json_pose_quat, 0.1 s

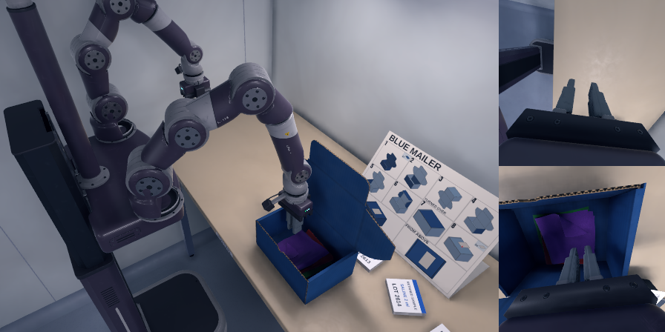R 401 -337 100, 0 -5 -100, -9 99 -5, 13. L 354 187 247, -1 0 -100, 100 -1 -1, 28. Base. Camera -64 -870 951, 38 65 -66, 85 -53 -3
{"right": {"position": [0.401, -0.337, 0.100], "rotation": [0.000, 0.043, -0.999, 0.027], "gripper": 0.013}, "left": {"position": [0.354, 0.187, 0.247], "rotation": [0.005, -0.711, -0.703, 0.003], "gripper": 0.028}, "base": [0.000, 0.000, 0.000]}

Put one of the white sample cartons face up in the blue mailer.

{"right": {"position": [0.401, -0.338, 0.100], "rotation": [0.005, 0.030, -0.999, 0.024], "gripper": 0.000}}
